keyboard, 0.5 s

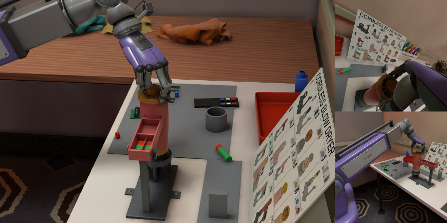R -51 565 1099, -1 100 1, 65 2 -76, 62, tips 16 9 123, 24 85 123, 6 86 123, -8 28 64, -17 31 56. Base. Camera 795, -2 49 87, 100 4 0

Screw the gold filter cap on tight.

> e10 x15
